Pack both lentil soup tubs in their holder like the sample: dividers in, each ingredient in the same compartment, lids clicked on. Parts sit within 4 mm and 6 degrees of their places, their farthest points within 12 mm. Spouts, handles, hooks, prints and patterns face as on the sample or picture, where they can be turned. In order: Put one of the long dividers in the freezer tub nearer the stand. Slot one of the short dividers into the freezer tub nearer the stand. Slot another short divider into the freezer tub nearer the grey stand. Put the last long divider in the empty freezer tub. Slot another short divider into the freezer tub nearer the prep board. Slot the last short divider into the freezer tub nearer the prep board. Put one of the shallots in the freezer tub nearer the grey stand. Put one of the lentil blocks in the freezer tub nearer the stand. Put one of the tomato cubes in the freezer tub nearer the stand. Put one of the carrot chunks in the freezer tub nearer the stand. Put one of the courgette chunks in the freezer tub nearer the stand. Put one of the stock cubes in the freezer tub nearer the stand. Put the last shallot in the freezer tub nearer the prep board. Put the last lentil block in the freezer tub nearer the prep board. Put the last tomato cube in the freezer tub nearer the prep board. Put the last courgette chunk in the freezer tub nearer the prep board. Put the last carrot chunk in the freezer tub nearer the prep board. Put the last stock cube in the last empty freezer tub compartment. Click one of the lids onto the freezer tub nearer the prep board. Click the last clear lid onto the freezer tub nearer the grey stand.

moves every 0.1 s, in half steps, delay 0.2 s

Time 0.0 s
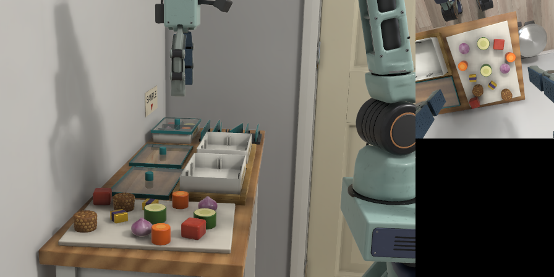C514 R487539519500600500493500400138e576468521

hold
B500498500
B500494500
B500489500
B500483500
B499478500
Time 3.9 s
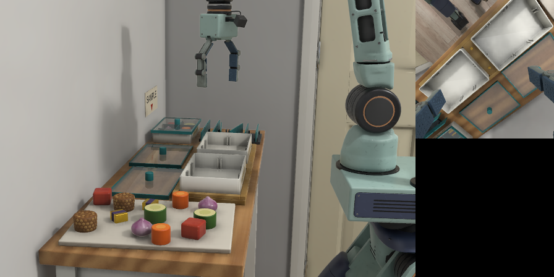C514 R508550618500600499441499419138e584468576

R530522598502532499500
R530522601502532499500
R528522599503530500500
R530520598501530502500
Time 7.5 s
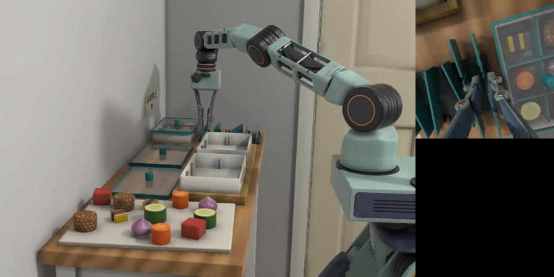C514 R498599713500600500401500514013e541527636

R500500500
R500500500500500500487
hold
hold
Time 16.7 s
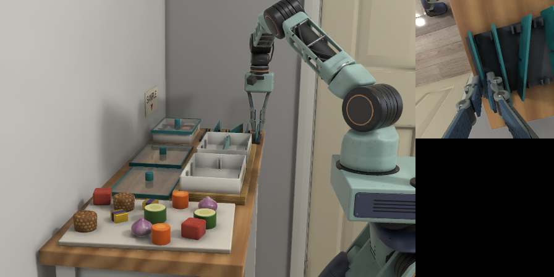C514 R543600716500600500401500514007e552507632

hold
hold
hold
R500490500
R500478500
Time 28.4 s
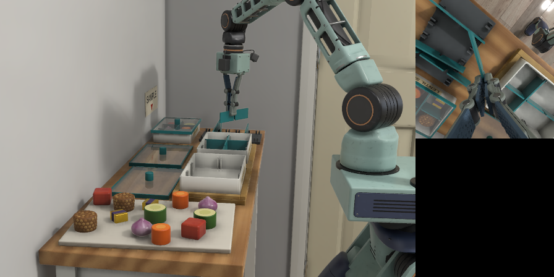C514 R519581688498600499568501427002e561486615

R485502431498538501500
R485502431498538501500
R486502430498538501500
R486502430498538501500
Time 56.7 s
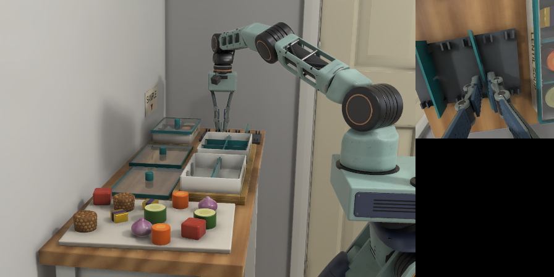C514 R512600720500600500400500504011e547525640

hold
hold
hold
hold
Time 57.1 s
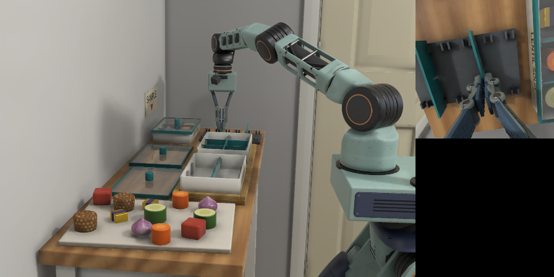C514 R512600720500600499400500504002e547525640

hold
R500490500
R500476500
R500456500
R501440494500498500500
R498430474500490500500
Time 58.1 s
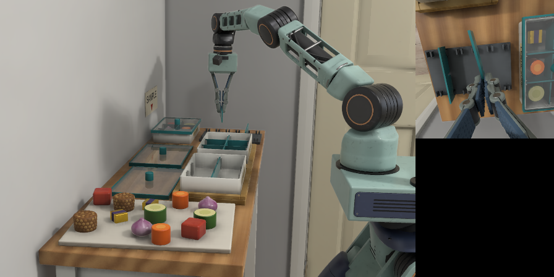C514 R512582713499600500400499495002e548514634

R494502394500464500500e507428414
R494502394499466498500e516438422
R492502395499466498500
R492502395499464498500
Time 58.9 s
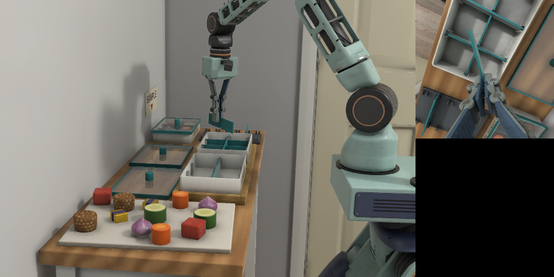C514 R508582666498600503417500444002e554482598

R492502395500464500500
R491502393498464501500
R491500396498466501500
R492500395500466500500
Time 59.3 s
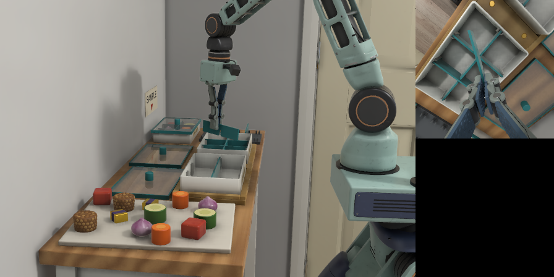C514 R506583643497600503436500423002e563474586

R492500395500464500500
R492502398498464501500
R491502396498464501500
R492502398498466501500
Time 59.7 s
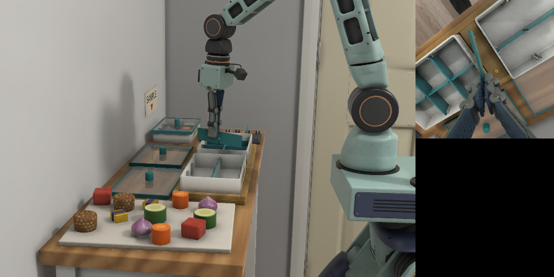C514 R504583617495600502462500408002e574470578

R493504405498468501500
R495510431498476501500
R497512460498486501500
R498508481
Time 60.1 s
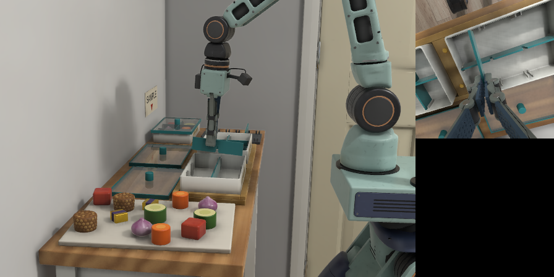C514 R502584598494600501483500401002e578468575

hold
hold
hold
R498504501
R498510501
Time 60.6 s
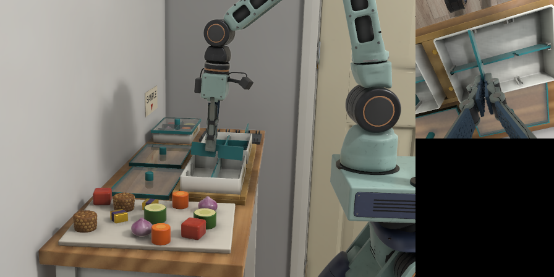C514 R502585595494600500487500401002e578468574

R500512500
R500510500
R503508500500498500500
R504508499
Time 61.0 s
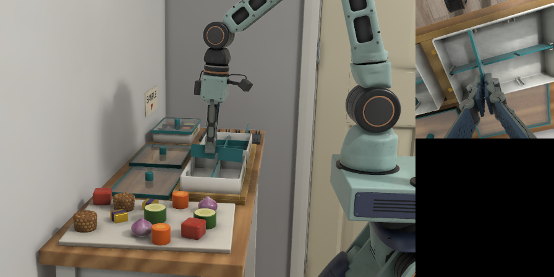C514 R502587595494600500487500401002e577469574

R502508499499500496500
R500512500500500493500
R496520501500500493500
R496524501500500493500
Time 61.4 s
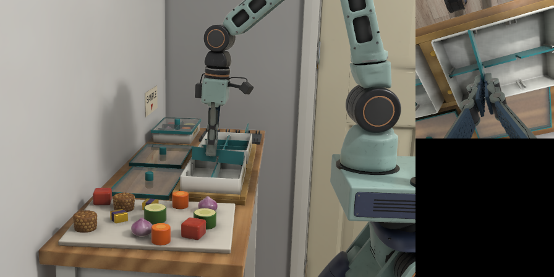C514 R503589595495600500487499401002e576469574

R497526500
R498528501
R498528501
R500526500
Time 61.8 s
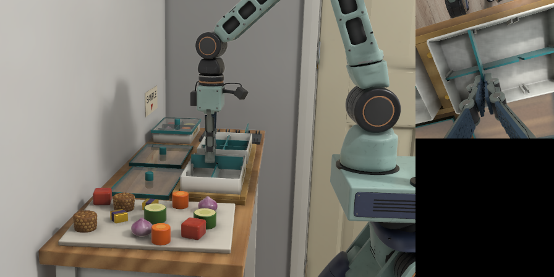C514 R502594595500600500487500401002e569471575

R500516500
hold
hold
R500504500500500500510
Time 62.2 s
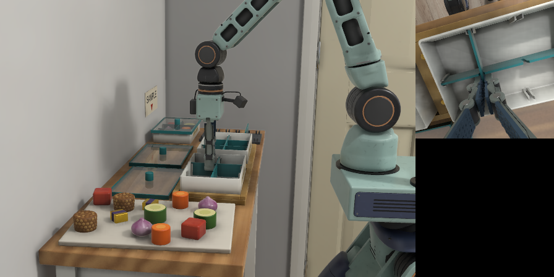C514 R502598595500600500488500401002e566472575

R500504500500500500507
hold
hold
R500494500
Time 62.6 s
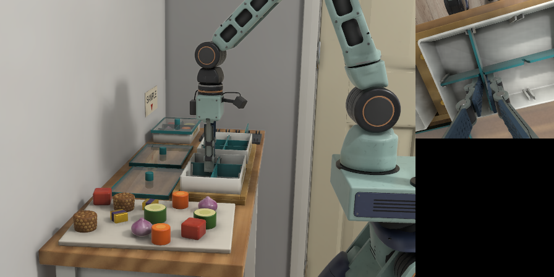C514 R501599595500600500488500401013e566472575

R500486500
R500470500
R500450500
R506446521500508500500
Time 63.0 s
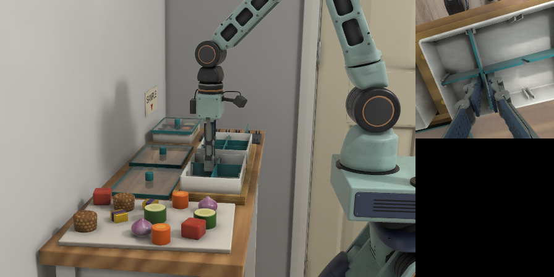C514 R502597595500600500487500401013e567472575

R515456556500522500500
R522474584500532500500
R524490597500534500500
R527500600499536498500
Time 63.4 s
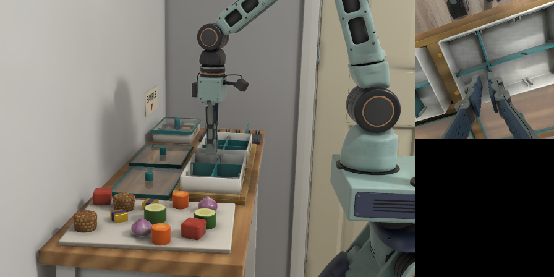C514 R503587601500600500480500402013e573470576

R527504600500538500500
R526504599502538499500
R527502600502538499500
R525502602502538499500
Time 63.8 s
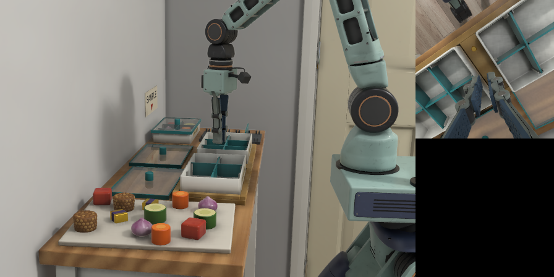C514 R509586622499600499454499411013e571471580

R528502602502536499500
R527504601500536500500
R527504600501538502500
R527504600503538500500e464526538
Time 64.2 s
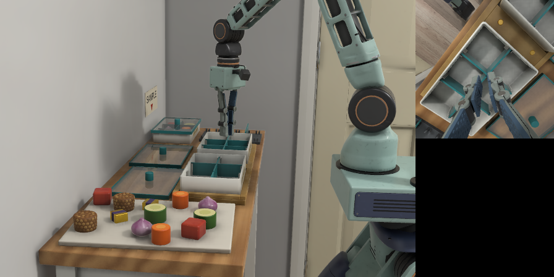C514 R515586644500600499431500428013e565474587

R526502599502536499500
R524502600502536499500
R527502600503538500500
R528502599501538502500
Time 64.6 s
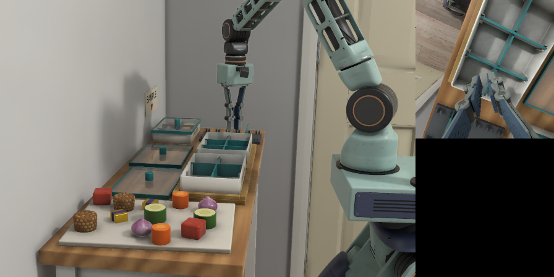C514 R522587669500600499411500454013e556482600

R527504600500536500500
R527504600502536499500
R527504600503536500500
R527504600503538500500
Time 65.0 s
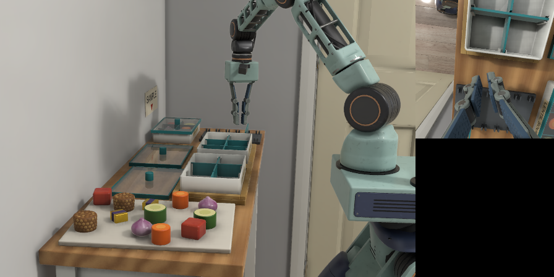C514 R527588689500600499403500477013e552489611

R526506596501536502500
R520512578501528502500
R515518552503518500500
R507516525503510500500
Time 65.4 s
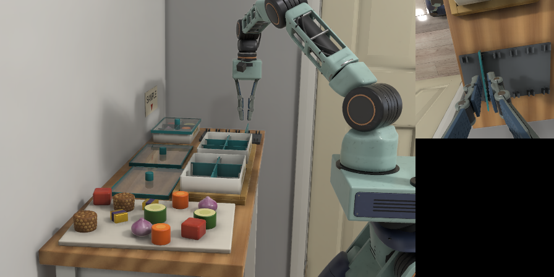C514 R533589711500600499400500505013e552502627

R502506509
hold
hold
hold
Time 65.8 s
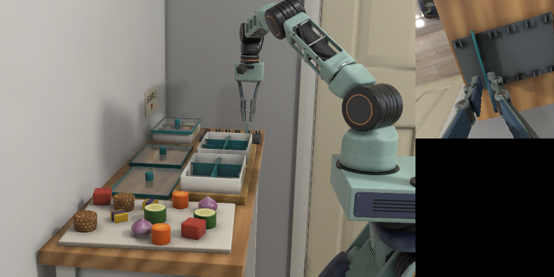C514 R535591718500600500401500515013e553507633

R500514497
R499528496
R498532497
R499530498
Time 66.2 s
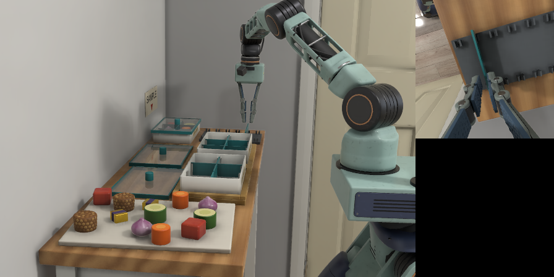C514 R535594718500600500401500515013e552507633

R502524499
R500518500
R499510498
hold
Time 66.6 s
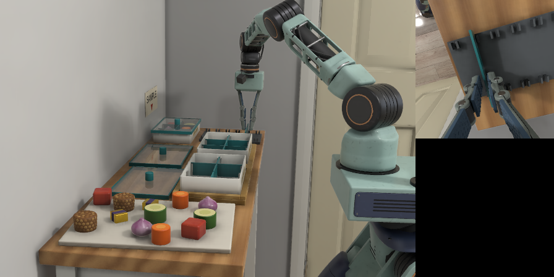C514 R535599717500600500401500514013e551509633

hold
R501498502500500500487
hold
R500500500
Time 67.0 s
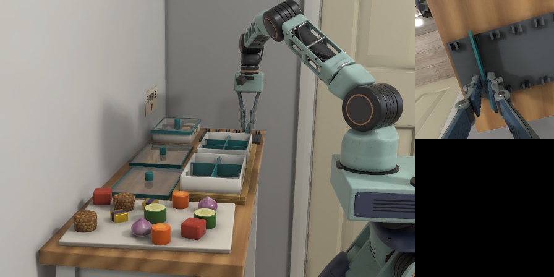C514 R535600717500600500401500514013e551509633

hold
hold
hold
hold
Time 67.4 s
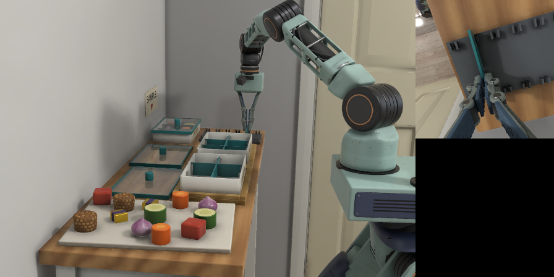C514 R535600717500600500401500514003e551509633

hold
R500490500
R500478500
R500456500
R499440496499498498500
R493428475500490500500
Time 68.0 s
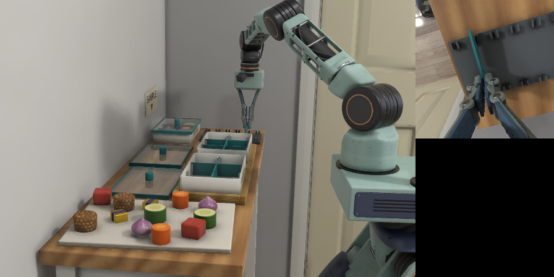C514 R535597717500600500401500514002e552508633

R487430447500482500500
R481456419500474500500
R474484401500468500500e495436415
R473498392500466500500
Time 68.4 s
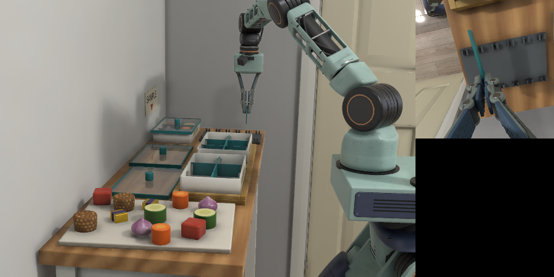C514 R533582709499600501400499505002e553500626

R474500391500466497500
R474502391499466498500
R473502392500464500500
R475500395500466500500
